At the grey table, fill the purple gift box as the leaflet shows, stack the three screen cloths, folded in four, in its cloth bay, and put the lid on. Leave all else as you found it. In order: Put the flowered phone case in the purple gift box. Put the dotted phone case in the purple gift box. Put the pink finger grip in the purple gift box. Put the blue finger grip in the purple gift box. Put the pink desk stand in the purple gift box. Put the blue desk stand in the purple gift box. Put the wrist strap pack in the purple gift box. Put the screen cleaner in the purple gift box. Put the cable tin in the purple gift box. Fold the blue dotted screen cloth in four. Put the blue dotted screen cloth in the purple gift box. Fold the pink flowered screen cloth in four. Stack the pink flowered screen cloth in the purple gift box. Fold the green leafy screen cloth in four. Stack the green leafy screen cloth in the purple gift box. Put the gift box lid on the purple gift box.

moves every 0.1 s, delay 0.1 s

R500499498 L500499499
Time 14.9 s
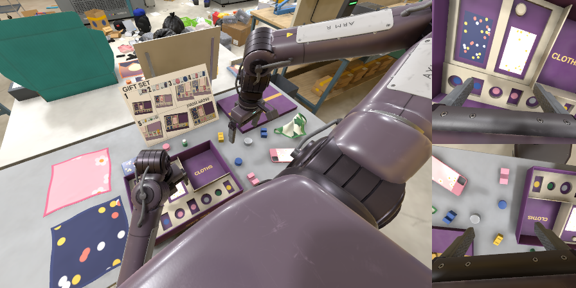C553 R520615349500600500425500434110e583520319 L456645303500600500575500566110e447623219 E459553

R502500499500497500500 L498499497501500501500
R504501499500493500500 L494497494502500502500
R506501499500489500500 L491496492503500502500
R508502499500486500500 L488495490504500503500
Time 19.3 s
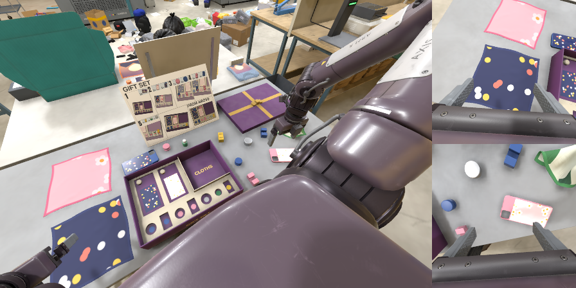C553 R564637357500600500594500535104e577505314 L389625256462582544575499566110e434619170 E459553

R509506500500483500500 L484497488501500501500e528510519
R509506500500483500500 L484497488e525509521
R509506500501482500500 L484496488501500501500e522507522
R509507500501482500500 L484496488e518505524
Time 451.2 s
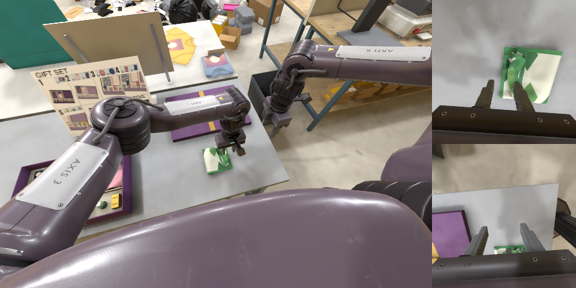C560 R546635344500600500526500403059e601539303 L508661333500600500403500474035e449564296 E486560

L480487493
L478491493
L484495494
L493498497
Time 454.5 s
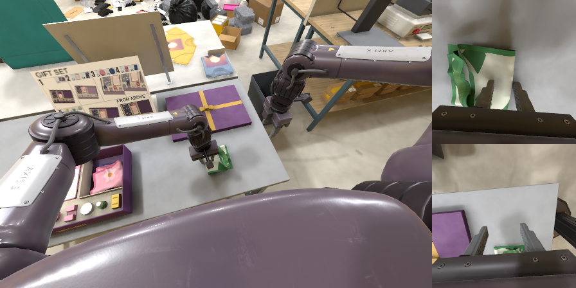C560 R547635344500600500526500403059e601539303 L485671326508600502404509474035e419571293 E486560

hold
L502499499500500500489
L501500499
L501501499500500500494
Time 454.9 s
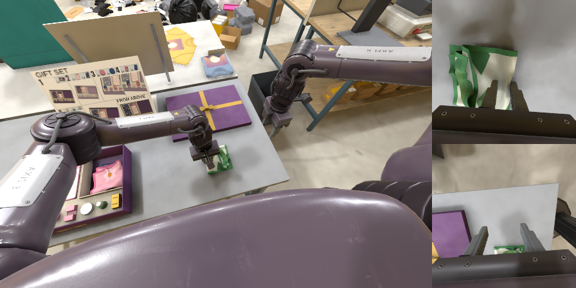C560 R547635344500600500526500403059e601539303 L486671326508600502404509474022e420571293 E486560

L501501499
L502500499500500500496
L502501499
L502501500500500500496
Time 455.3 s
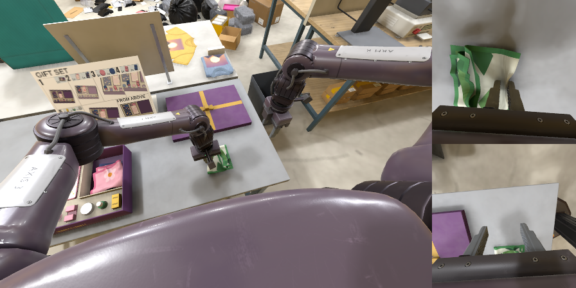C560 R547635345500600500526500403059e601539303 L487671326508600502404508474013e421571293 E486560

L502501500
L501502500500500500497
L501502499
hold
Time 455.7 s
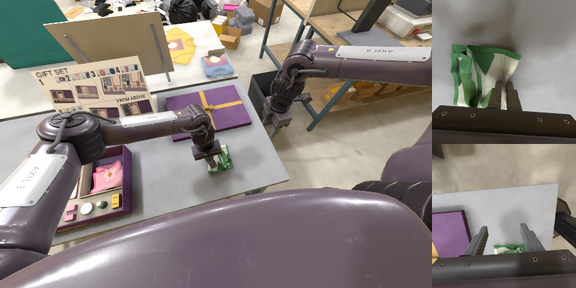C560 R547635345500600500526500403059e601539303 L488671327508600502404508474008e422571293 E486560

L500502499
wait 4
L499501498
hold
L500502499
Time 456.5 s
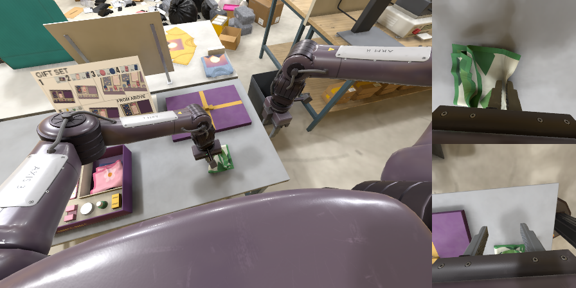C560 R547635345500600500526500403059e601539303 L488671327508600502404508474007e422571293 E486560

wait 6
L499501498
hold
L499502499
hold
hold
hold
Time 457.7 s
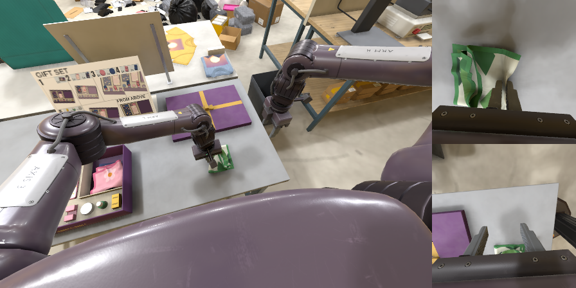C560 R547635345500600500526500403059e601539303 L488671327508600502404509474007e422571293 E486560

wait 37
L500497499500500501500
L501490499500500503500
L502484500499500504500
L503480500499500505495
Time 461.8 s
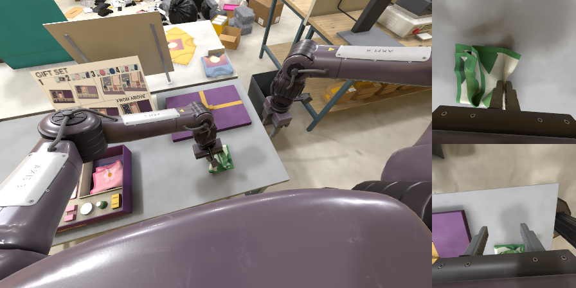C560 R547635345500600500526500403059e601539303 L489668327505600502404506474004e424570294 E486560

L504477500499500504500
L506476500499500503500
L506476501e510481505
L507476501e511477506
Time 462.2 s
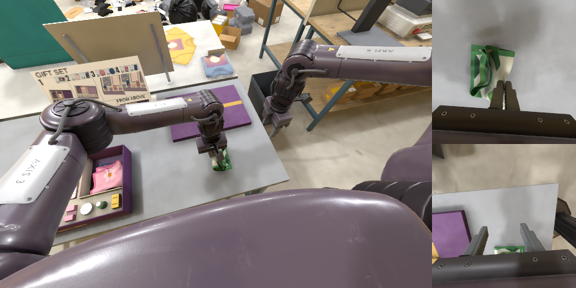C560 R547635344500600500526500403059e601539303 L491658327500600500403500474003e428565296 E486560

L506476501e507477504
L505476500e508477504
L502476500e506475503
L499476500e502475501
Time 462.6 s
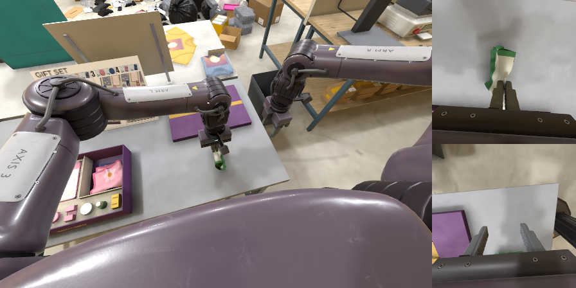C560 R547635344500600500526500403059e601539303 L493649328500600500403500474003e431555298 E486560

L496476499e498475500
L493477498e497476499
L489478498e494474497
L487480498e493476496
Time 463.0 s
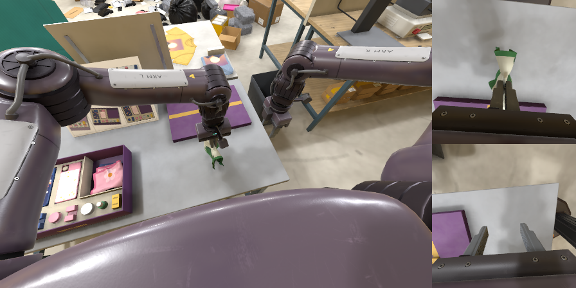C560 R547635344500600500526500403059e601539303 L492639328500600500403500474003e430544298 E486560

L485480497e490483496
L484480496e487487496
L485484496e487488495
L487486497e491487495
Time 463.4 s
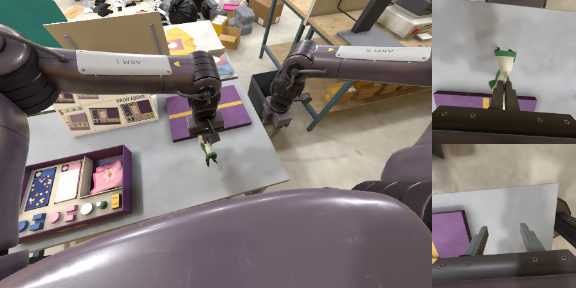C560 R547635344500600500526500403059e601539303 L485629327500600500403500474003e424535296 E486560

L490488497e496488496
L492491497e497488496
hold
hold
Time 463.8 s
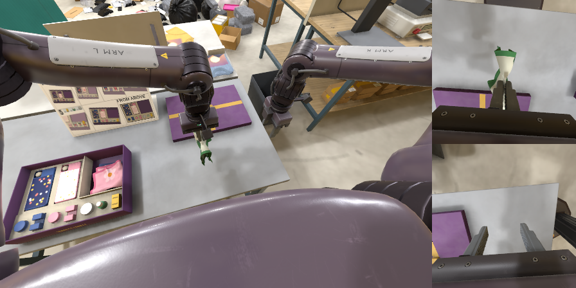C560 R547635344500600500526500403059e601539303 L481625327500600500403500474003e421528293 E486560

L499499499
hold
hold
hold
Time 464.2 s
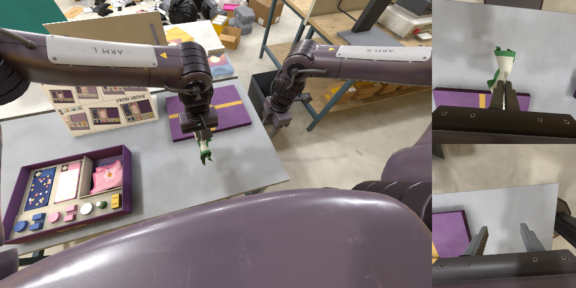C560 R547635344500600500526500403059e601539303 L481625327500600500403500474003e421528293 E486560

hold
hold
hold
hold
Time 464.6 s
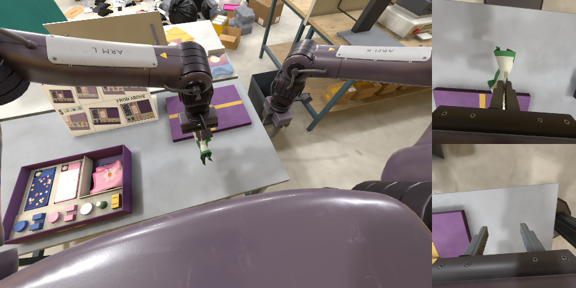C560 R547635344500600500526500403059e601539303 L481625327500600500403500474003e421528293 E486560

hold
hold
hold
hold
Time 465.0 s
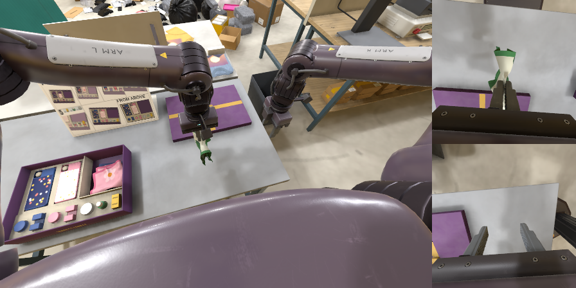C560 R547635344500600500526500403059e601539303 L481625327500600500403500474003e421528293 E486560

hold
hold
hold
hold
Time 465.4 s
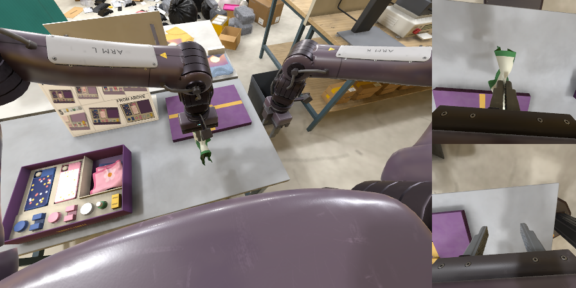C560 R547635344500600500526500403059e601539303 L481625327500600500403500474003e421528293 E486560

hold
hold
hold
hold
hold
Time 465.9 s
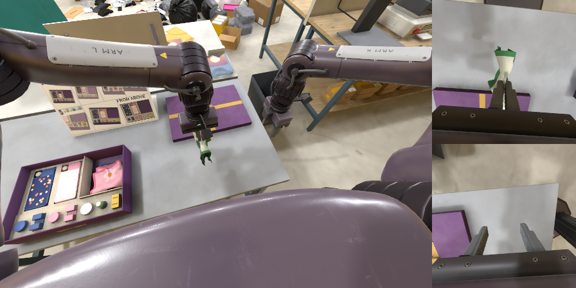C560 R547635344500600500526500403059e601539303 L481625327500600500403500474003e421528293 E486560

hold
hold
L491496497
L482493496
L474490494
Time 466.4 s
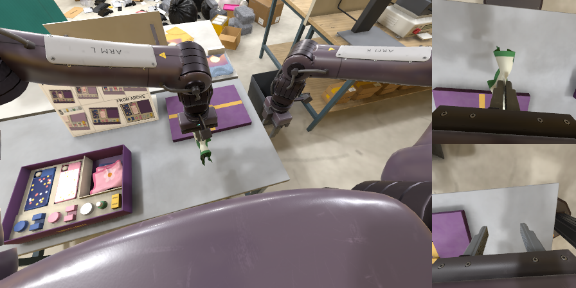C560 R547635344500600500526500403059e601539303 L481625327500600500403500474003e419527293 E486560

L469488493
L466487492
L465487492
L464489492
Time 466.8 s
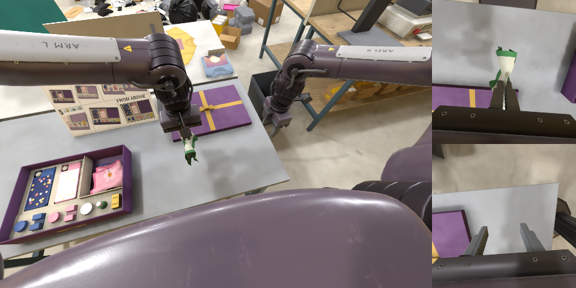C560 R547635344500600500526500403059e602539303 L467619324500600500403500474003e408524287 E486560

L464491492e476493482
L463494491
L463496491
L462498491
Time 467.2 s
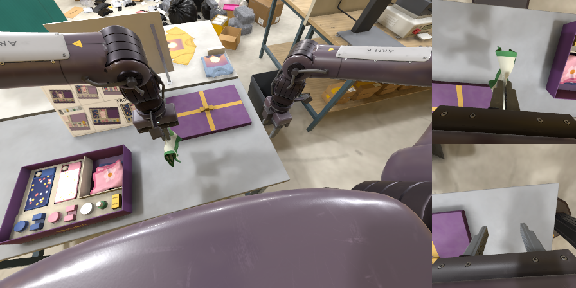C560 R547635345500600500526500403059e602539303 L452616321500600500403500474003e395522278 E486560

L462499492
L462500492
L462500491e482500478
L463499491
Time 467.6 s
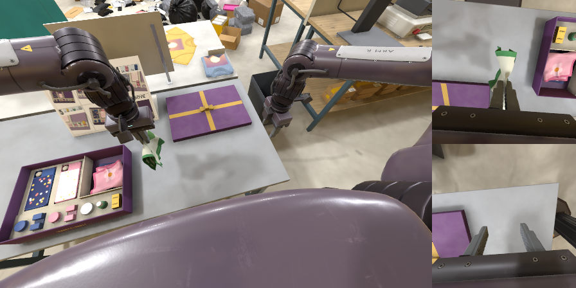C560 R547635345500600500526500403059e602539303 L435615318500600500403500474003e385523268 E486560

L463499491
L462499492
L462500492
L463500491
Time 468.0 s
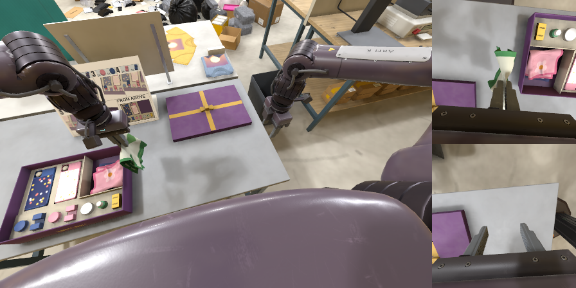C560 R547635345500600500526500403059e602539303 L418615315500600500403500474003e377524257 E486560

L463500491
L463500491e491504480
L464500490e493503482
L468501490
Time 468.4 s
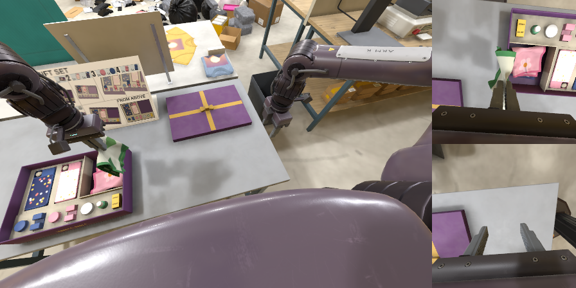C560 R547635345500600500526500403059e602539303 L402616311500600500403500474003e371526247 E486560

L472501492
L478501494
L484501495
L489503495
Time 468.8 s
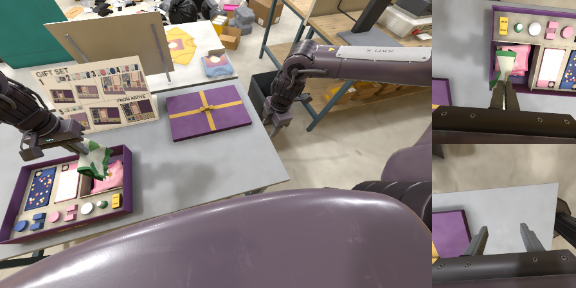C560 R547635345500600500526500403059e602539303 L390616308500600500403500474003e369529239 E486560

L492506496
L495510498
L498512499
L500514499
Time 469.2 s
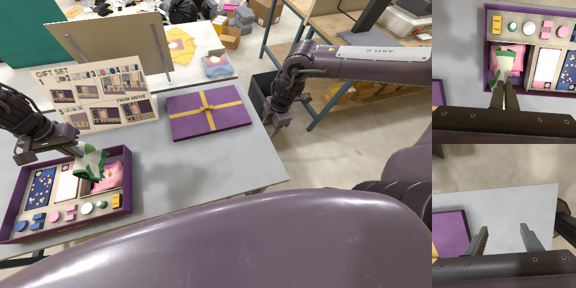C560 R547635345500600500526500403059e602539303 L386619307500600500403500474003e368531238 E486560

L500515499
L501514499
L502513499
L503512499
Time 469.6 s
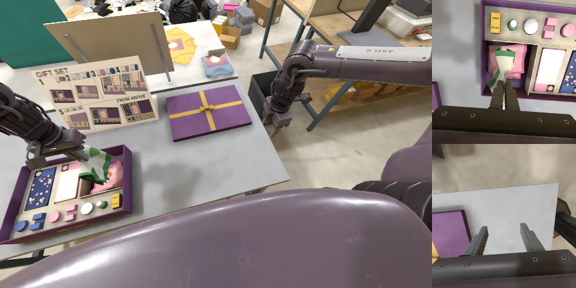C560 R547635345500600500526500403059e602539303 L385626307500600500403500474003e368533239 E486560

L504510500
L507507501
L510504501
L512502501e502503509
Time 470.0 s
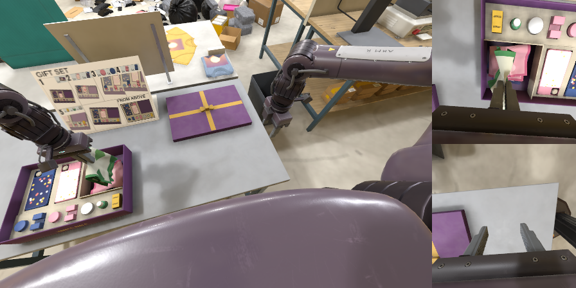C560 R547635345500600500526500403059e602539303 L387631308500600500403500474003e368534241 E486560

L513501502
L513500502
L513500502
L512500502
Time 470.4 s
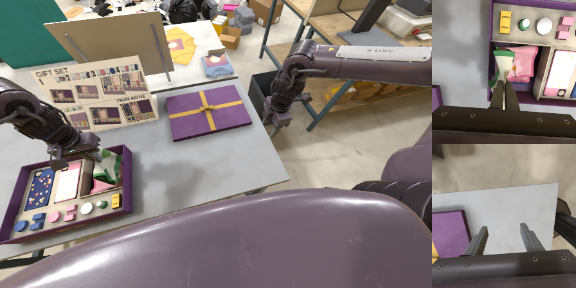C560 R547635345500600500526500403059e602539303 L392632309500600500403500474003e368535244 E486560

L510499502
L508499501
L506499501
L504499500
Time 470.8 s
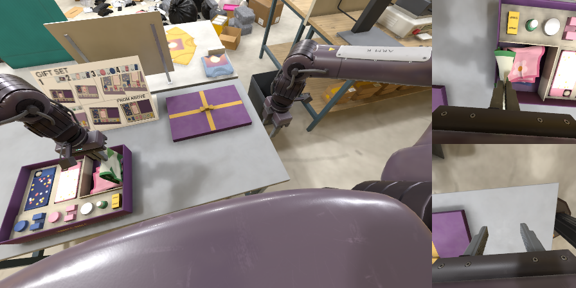C560 R547635345500600500526500403059e602539303 L397632310500600500403500474003e369534247 E486560

hold
hold
hold
hold
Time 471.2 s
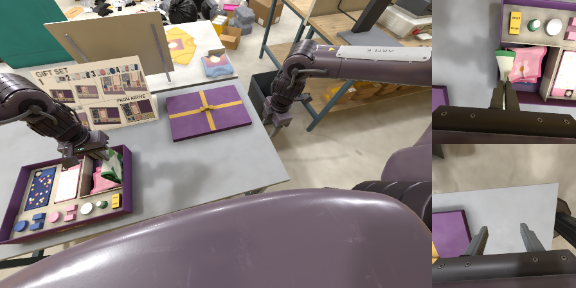C560 R547635345500600500526500403059e602539303 L398632310500600500403500474003e370534248 E486560

hold
hold
hold
L500502499
L500505499
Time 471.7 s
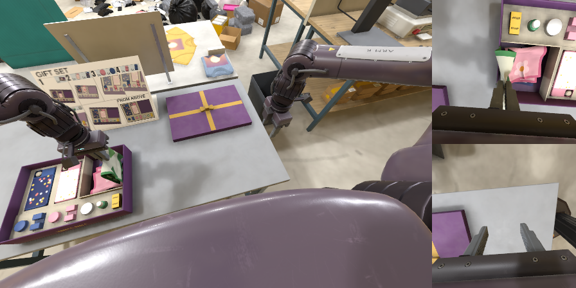C560 R547635345500600500526500403059e602539303 L398632310500600500403500474003e370534248 E486560

L499506499
L499506498
L497506498
L495506497
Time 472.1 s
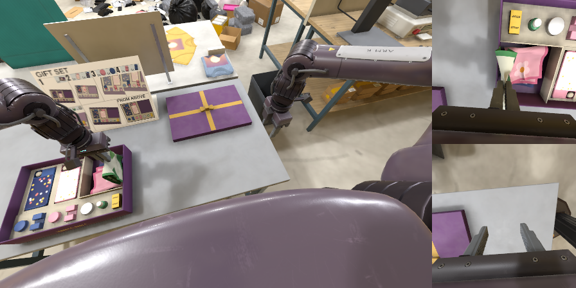C560 R547635345500600500526500403059e602539303 L397635310500600500403500474003e370535248 E486560

L493504497
L491503496
L490503496
L489503496
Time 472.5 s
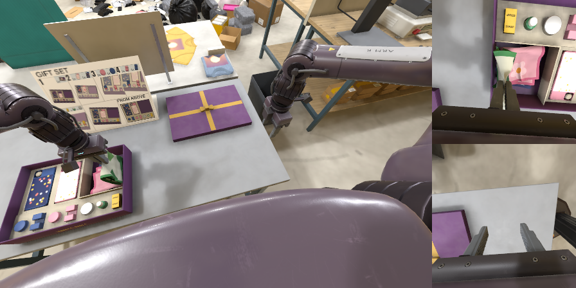C560 R547635345500600500526500403059e602539303 L394637309500600500403500474003e369537247 E486560

L488503496e498508497
L488504496
L488507495
L488508495
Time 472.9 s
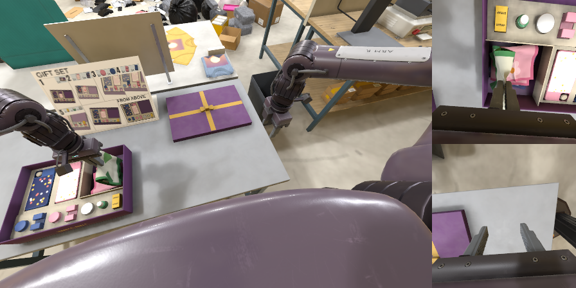C560 R547635345500600500526500403059e602539303 L389639308500600500403500474003e368539244 E486560

L489509496
L490510497
L494506497e500505501
Le500505501
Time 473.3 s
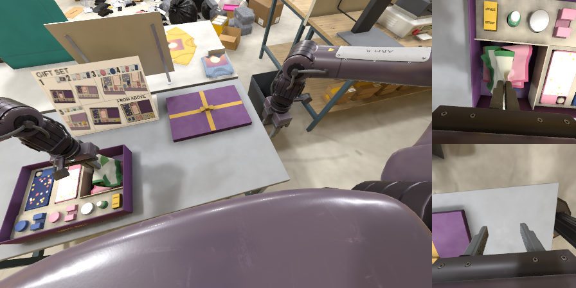C560 R547635345500600500526500403059e602539303 L384644307500600500403500474003e367541242 E486560

L501499499
hold
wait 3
L501499500
hold
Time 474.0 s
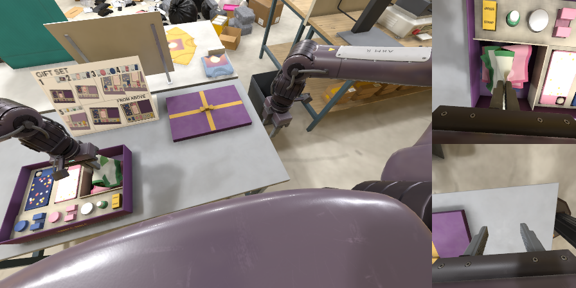C560 R547635345500600500526500403059e602539303 L384644307500600500403500474003e367542242 E486560

L501499499
hold
hold
L497505498
L494510497
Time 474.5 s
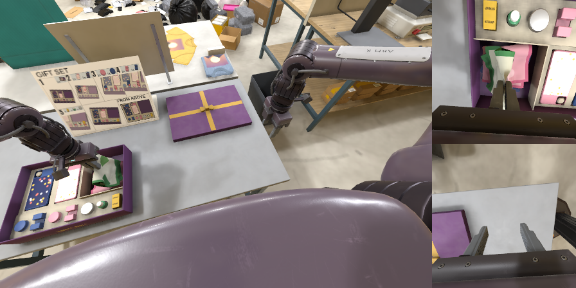C560 R547635345500600500526500403059e602539303 L384644307500600500403500474003e367542242 E486560

L493513497
L492513497e500509502
L493514497e500511502
L493514497
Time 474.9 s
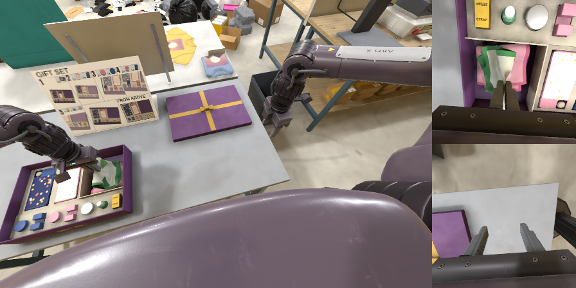C560 R547635345500600500526500403059e602539303 L381648306500600500403500474003e367545242 E486560

L493513497
L492512497
L493512497
L494510497
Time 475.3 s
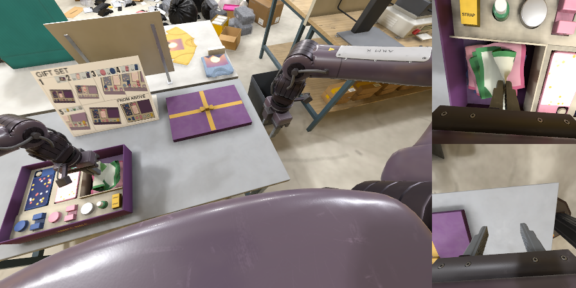C560 R547635345500600500526500403059e602539303 L377655305500600500403500474003e367547242 E486560

L495509498
L496508498
L498506498
L499503498
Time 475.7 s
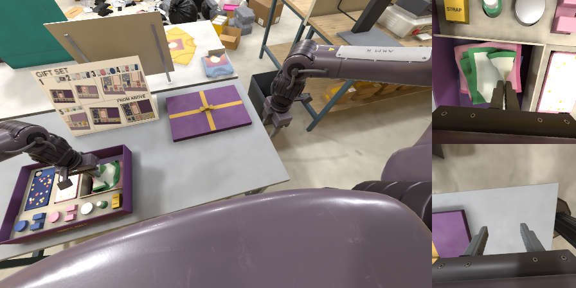C560 R547635345500600500526500403059e602539303 L375660305500600500403500474003e367549243 E486560

L500501499
hold
hold
hold
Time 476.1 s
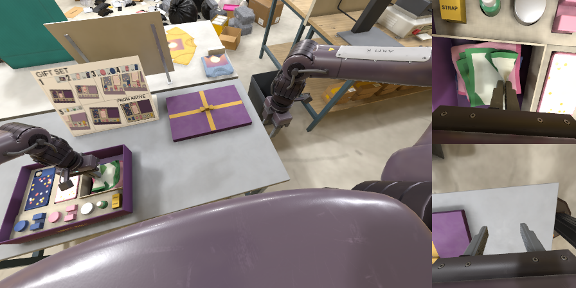C560 R547635345500600500526500403059e602539303 L375661304500600500403500474003e367549243 E486560

L498499499500500500510
L496499498500500500520
L496499497
L495499497500500500527
L495499498
